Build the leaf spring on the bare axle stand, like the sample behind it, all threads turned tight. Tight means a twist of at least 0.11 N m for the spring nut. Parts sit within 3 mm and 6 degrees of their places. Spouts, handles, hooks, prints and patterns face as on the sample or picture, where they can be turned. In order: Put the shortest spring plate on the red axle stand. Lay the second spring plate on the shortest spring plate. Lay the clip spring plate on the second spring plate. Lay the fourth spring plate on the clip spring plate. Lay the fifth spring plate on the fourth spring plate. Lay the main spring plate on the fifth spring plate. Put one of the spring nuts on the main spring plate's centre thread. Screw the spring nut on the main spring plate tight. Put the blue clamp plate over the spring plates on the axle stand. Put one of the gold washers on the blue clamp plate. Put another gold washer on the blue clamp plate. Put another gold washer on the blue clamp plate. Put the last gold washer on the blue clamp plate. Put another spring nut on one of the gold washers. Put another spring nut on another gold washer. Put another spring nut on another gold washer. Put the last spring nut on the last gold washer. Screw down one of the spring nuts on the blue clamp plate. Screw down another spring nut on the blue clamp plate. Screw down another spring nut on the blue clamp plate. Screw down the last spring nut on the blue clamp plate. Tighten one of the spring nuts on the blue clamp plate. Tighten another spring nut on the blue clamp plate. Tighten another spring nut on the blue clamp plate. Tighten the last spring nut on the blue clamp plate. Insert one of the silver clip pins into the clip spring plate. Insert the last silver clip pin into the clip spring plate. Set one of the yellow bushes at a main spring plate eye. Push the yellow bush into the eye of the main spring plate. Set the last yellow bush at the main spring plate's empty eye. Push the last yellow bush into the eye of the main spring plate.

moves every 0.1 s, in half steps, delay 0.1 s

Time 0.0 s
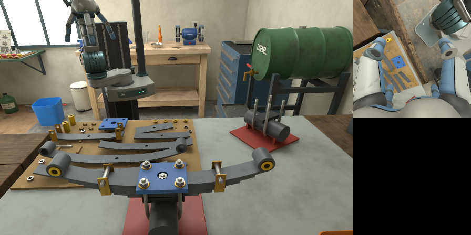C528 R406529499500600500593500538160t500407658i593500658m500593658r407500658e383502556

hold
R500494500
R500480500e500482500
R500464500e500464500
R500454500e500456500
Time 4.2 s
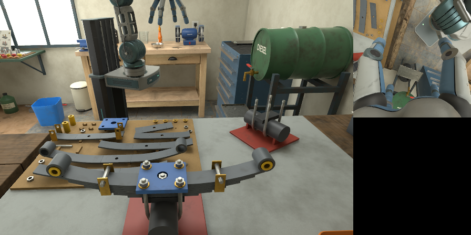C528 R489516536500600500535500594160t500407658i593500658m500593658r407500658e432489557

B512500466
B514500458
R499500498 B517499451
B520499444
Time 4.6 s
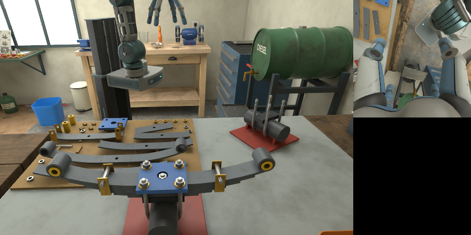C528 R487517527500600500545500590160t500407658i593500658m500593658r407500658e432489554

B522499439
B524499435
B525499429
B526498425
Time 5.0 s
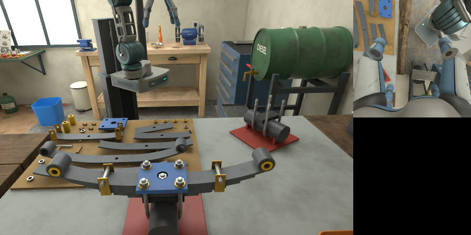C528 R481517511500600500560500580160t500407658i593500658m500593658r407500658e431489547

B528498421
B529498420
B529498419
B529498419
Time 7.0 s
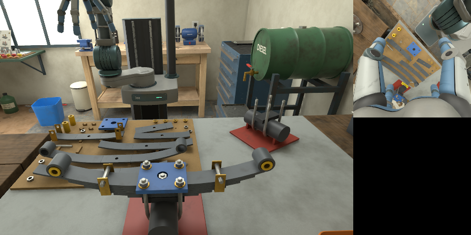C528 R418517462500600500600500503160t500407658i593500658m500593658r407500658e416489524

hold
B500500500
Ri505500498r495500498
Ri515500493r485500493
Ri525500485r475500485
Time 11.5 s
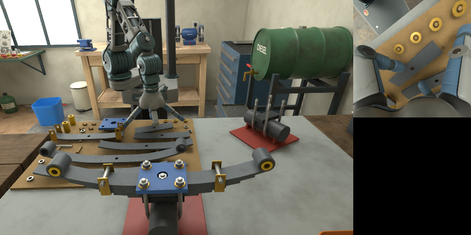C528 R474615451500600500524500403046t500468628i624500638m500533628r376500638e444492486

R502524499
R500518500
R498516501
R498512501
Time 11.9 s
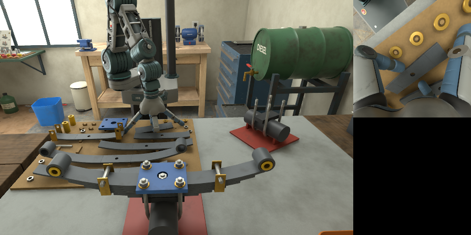C528 R474620451500600500524500403046t500468628i625500637m500533628r375500637e448495482

hold
R498508501
hold
Rt500505499m500495500
hold
Rm500495500
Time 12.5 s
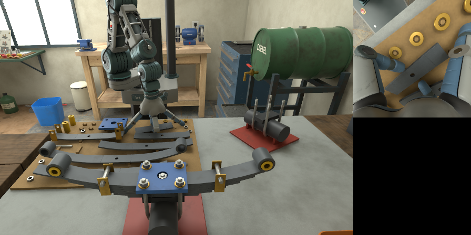C528 R474620451500600500524500403045t500468628i626500636m500532628r374500636e448495482

Rt500505500m500495500
Rt500505500m500495500
Rt500505500m500495500
Rt500500499m500499500
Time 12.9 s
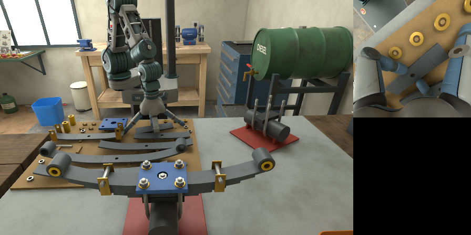C528 R474620451500600500524500403032t500475628i626500636m500526628r374500636e448495482

Rt500503497i496500504m500493495r504500504
Rt500507493i493500506m500488489r507500506
Rt500510491i493500507m500484485r507500507
Rt500509493m500484486
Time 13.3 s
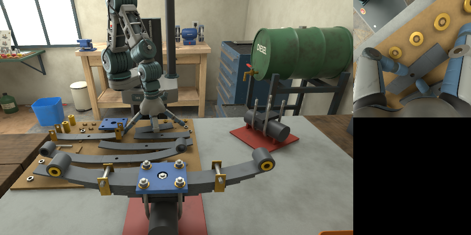C528 R474620451500600500524500403030t500476626i626500636m500525628r374500636e448495482

Rr506500506
Rr507500507
Ri493500507
Rm500484485
R498506501
R498498501
R498486501
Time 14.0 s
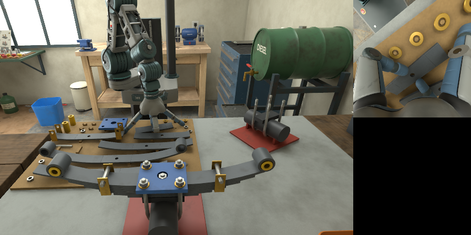C528 R474620451500600500524500403030t500476626i625500637m500525628r374500637e448495482

R498476501i493500507r507500507
R500470500t500509494i492500506r508500506
R500478500i492500506r508500506
R500488500
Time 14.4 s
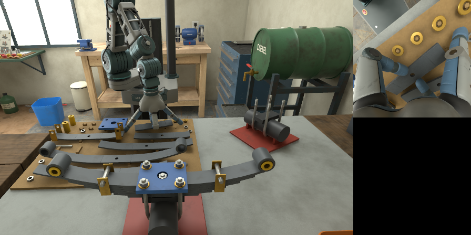C528 R474616451500600500524500403029t500476626i618500644m500525628r382500644e445493485

Rt500509493i493500505r507500505
Ri493500505r507500505
Ri493500505r507500505
Rr506500504
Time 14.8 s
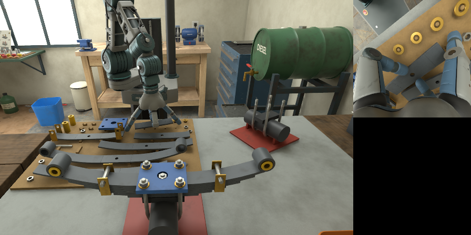C528 R474615451500600500524500403029t500476627i609500650m500525628r390500650e445493486

R502498499i499500500r503500501
R507496500i503500498r499500499
R517490501500498500500i503500498r500500499
R540480500500496500500i498500501r504500502
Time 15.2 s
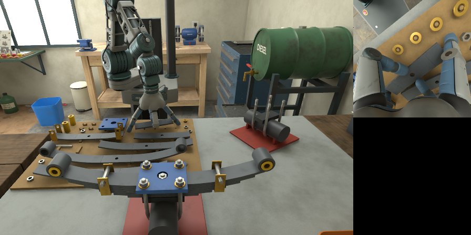C528 R474614451500600500524500403029t500476627i606500652m500525628r395500653e445493485

R562472500497496499500i498500501
R581464500497494499500r506500503
R594458499499494498500i498500501
R600456500500494500500
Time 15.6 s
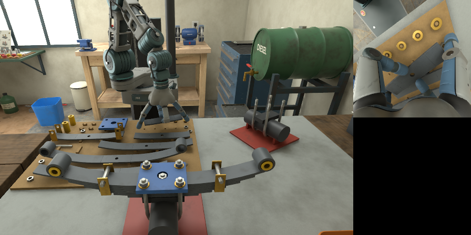C528 R486609451500600499527499404029t500476627i605500652m500525628r399500654e449492487

R603456501498492501500i497500502r503500501
R603454501497492499500
R602454499497494499500
R600454500497494499500i500500499
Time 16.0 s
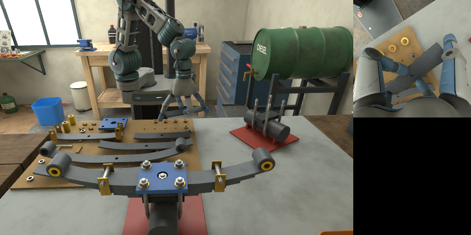C528 R508599451500600498532498405029t500476627i603500654m500525628r402500656e460493486

R602454499499492498500
R602456499499492498500
R601456494497494499500i496500502m500484484
R602458492497494499500i494500503
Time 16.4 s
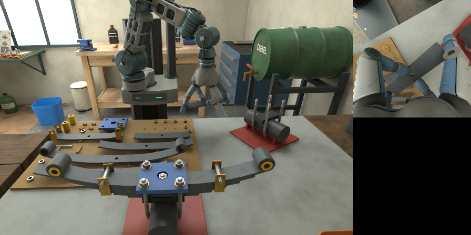C528 R533589450501600497537497407029t500476627i603500653m500525628r403500656e476495484

R602458489497492499500
R602460484496492498500
R602462482496492498500
R601464476497494499500
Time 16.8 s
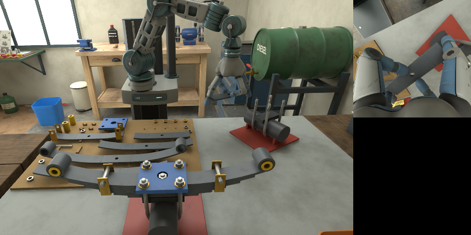C528 R555580447501600495542495410029t500476627i599500655m500524628r403500656e494500482

R599466469497494499500
R592474469496494498500
R583482470496494498500
R570498476497494499500
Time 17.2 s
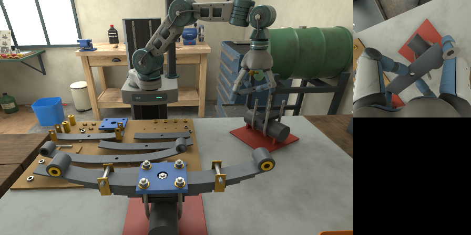C528 R573574441501600494546495411029t500476627i599500655m500524628r403500656e509508481

R556524483497496499500
R536536489
R512526490
R502512496
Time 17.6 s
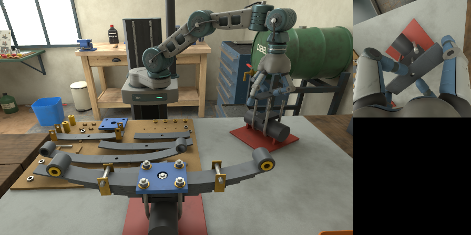C528 R585578438501600494549494413029t500476627i599500655m500524628r403500656e525517481

hold
hold
R499498498
hold
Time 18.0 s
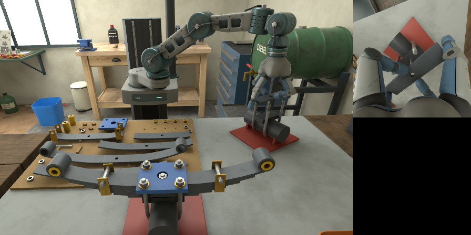C528 R586580437502600493548493413029t500476627i599500655m500524628r403500656e525518481

hold
hold
R500508500e496510493
R499518498e492514488
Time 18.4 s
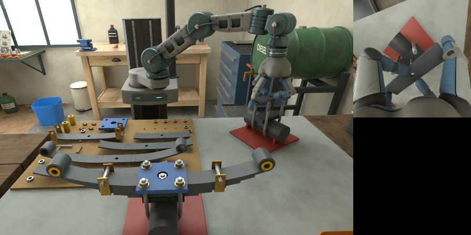C528 R586580437502600493548493413029t500476627i599500655m500524628r403500656e525518480

R496522498e490514488
R498518501
R499518503
R500518500
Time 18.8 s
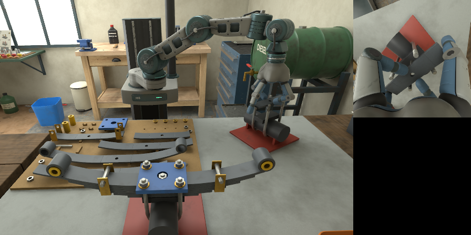C528 R586585437502600493548493413029t500476627i599500655m500524628r403500656e523521478

R499510498
hold
hold
hold
hold
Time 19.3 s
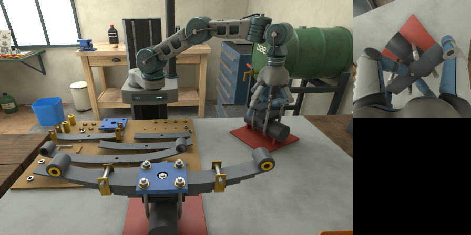C528 R585588437502600493548493413029t500476627i599500655m500524628r403500656e522522477

R500512500
R500524500
R498530501
R498528501
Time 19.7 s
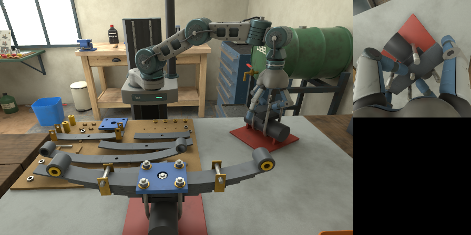C528 R586591437502600493548493413029t500476627i599500655m500524628r403500656e522523477

R498526501
R499524498
R500518500
R500512500
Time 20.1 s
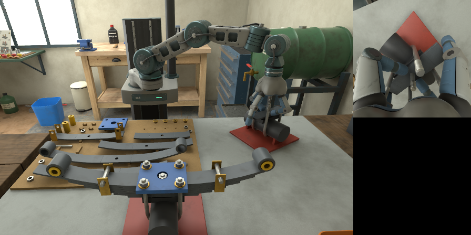C528 R585597437502600493548493413029t500476627i599500655m500524628r403500656e521525476

R500506500
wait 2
Rt500505497i499500500m500491492
R498504501t500500501i499500500m500499500
Rt500498500i500500501m500502500
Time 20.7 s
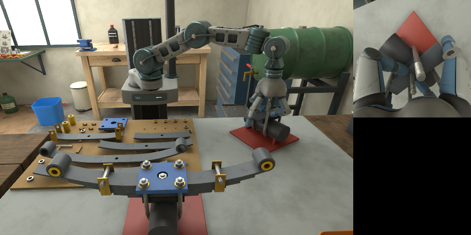C528 R586598437502600493548493413029t500476627i599500655m500525628r403500656e521526475

Rt500495500i500500501m500505500
Rt500491501i507500496m500508500r492500496
R499502498t500491502i513500492m500508500r487500493
Rt500496501i515500490m500504500r481500488
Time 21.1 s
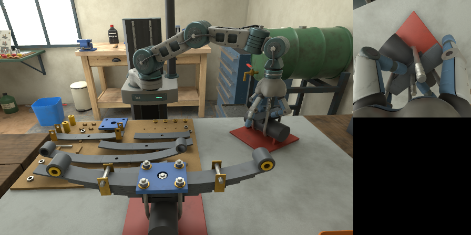C528 R585599437502600493548493413038t500471627i602500654m500529628r401500655e521526475

Ri515500489r485500490
Ri513500490r488500491
Rr492500494
R500490500
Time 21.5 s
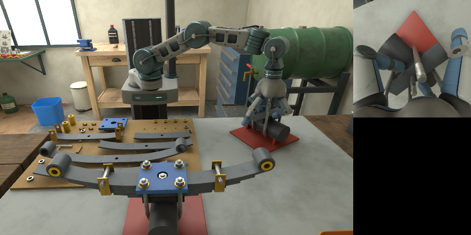C528 R585599437502600493548493413046t500467628i618500643m500533628r383500644e521526475

R500470500i502500498r496500497
R500448500r497500497
R500428500504498502500r498500498
R500430500507500503500
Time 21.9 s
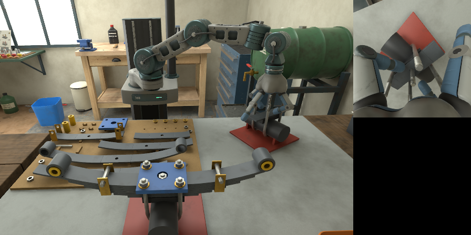C528 R585593437502600493548493413046t500467628i624500639m500533628r377500639e521524476

R500450500506500501500
R500464500503500501500
R500468500503500501500
R502468503504500502500e526478529
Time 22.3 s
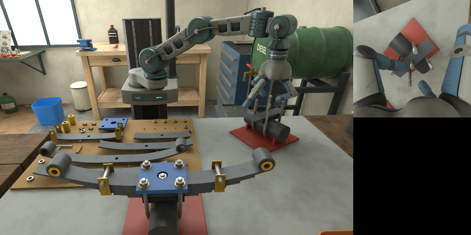C528 R585581436501600497549497413046t500467628i624500638m500533628r376500638e525522478

R501470502504500502500e521484525
R498466504e508500505
R492472498501502502500e501510490
R493484493e501510490
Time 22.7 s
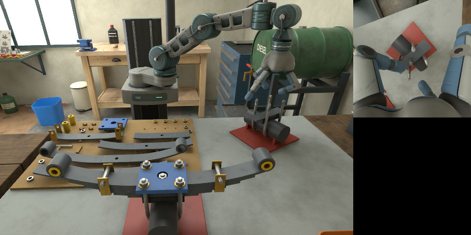C528 R586574438501600500549499413046t500467628i624500638m500533628r376500638e529519481

hold
R501500502
hold
hold
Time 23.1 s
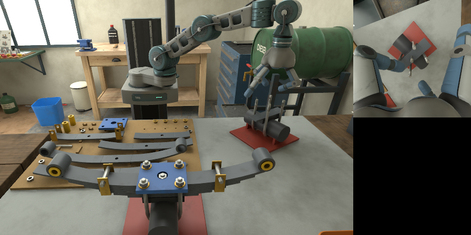C528 R586572437500600500549500413046t500467628i624500638m500533628r376500638e529521480

hold
Rt500499502m500501502r500500501
Rt500490514i494500505m500510514r506500505
Rt500472526i483500512m500532528r517500512
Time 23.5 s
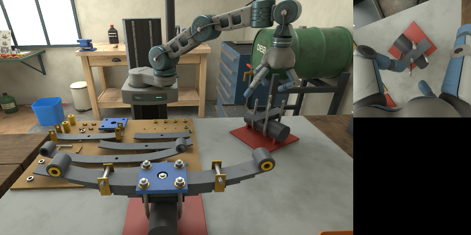C528 R585572437500600500548500413047t500467629i624500638m500533628r376500638e529521480

Rt500454527i474500517m500551528r526500517
Rt500451515i475500515m500547518r525500515
Rm500530506
Rt500484499m500517499
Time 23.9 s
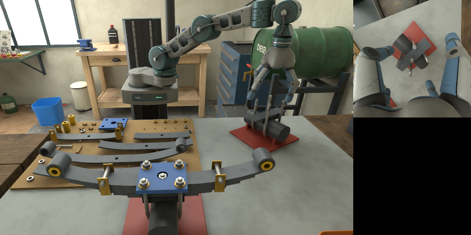C528 R585572437500600500548500413135t500423659i602500653m500576659r398500653e529521480

hold
hold
R500492500500502500500t500510500i489500500m500491499r510500500
R496482500500506500500t500512500i487500500m500489500r513500500
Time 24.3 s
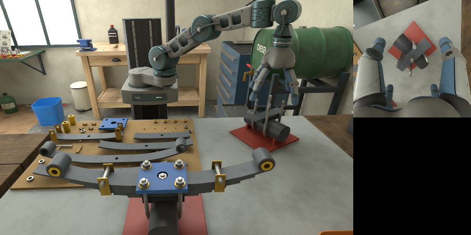C528 R585572437500600500548500413160t500407658i594500657m500593658r406500657e529521480

R480468506500514500500t500511500i488500500m500489500
R462460510500524500500t500510499i489500499m500489499r511500499
R440474515500528500500t500511500i488500500m500489500r511500500e450424537
R426496519500526500500t500511500i488500500m500489500r512500500
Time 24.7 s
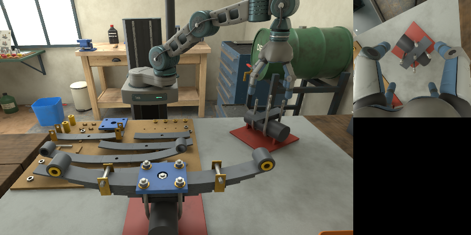C528 R581566438500600500539500408141t500420658i580500658m500580658r419500658e526515481

R416510521500526500500t500512500i488500500m500488500r512500500
R403518520501530502500t500511500i488500500m500489500r512500500
R394526516501530502500t500511500i488500500m500489500r512500500
R393532512501530502500t500511500i488500500m500489500r512500500
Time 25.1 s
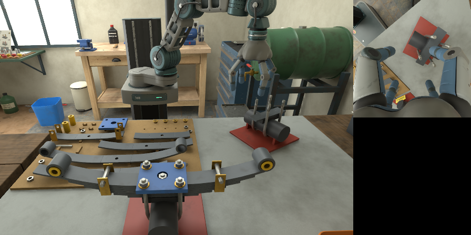C528 R564567442501600500519499402113t500435658i566500657m500567658r433500657e511499492

R394532506501530502500t500511500i488500500m500489500r512500500
R395534499501532502500t500512500i488500500m500488500r512500500
R396534493501532502500t500506500i489500500m500488500r512500500
R396534491501530502500t500505500i495500500m500495500r505500500
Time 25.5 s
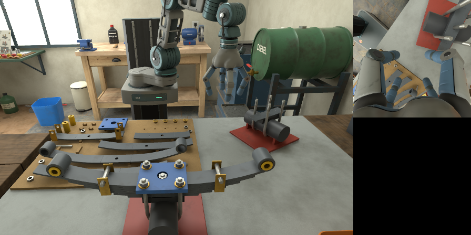C528 R541574443501600499496499400087t500448658i553500658m500555658r447500658e498492499

R396534486501530502500t500504500i496500500m500495500r505500500
R397534483501530502500t500506499i493500499m500493499r507500499e470494505
R398534482500530500500t500502500i498500500m500497500r502500500e474496500
R398536482500530500500m500498500
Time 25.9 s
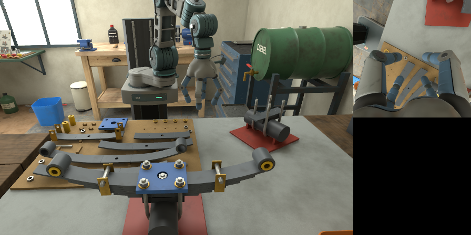C528 R519581440500600500473500404073t500455658i546500658m500547658r454500658e489490501

R398536482500530500500t500499500
R398536482501530502500r499500500
R400536481501530502500
R401536483500530500500
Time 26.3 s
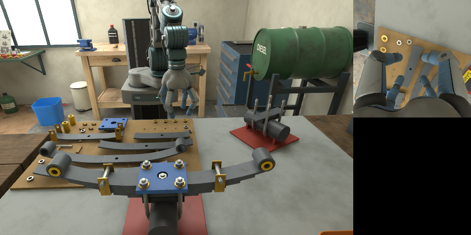C528 R497589437500600500452500412071t500455658i545500658m500545658r455500658e483490499

R412538485498528501500
R430540488498524501500
R454538492501520502500
R479528497501512502500
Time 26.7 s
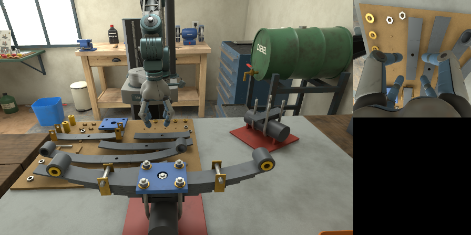C528 R478597434500600500435500424071t500455657i545500658m500545658r455500657e477490492

R494514499
R501504502498502501500
hold
hold
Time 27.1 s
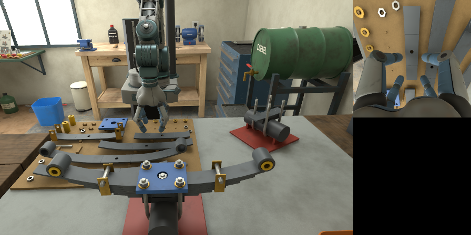C528 R476601433500600500431500428071t500455657i545500658m500545658r455500657e476491489

hold
hold
R500518500
R500536500
R500544500
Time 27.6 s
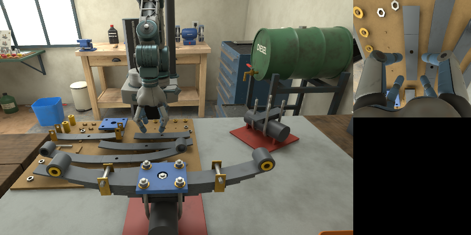C528 R476603433500600500431500428071t500455657i545500658m500545658r455500657e476491489

R501544502
R499538503
R500528500
R500514500
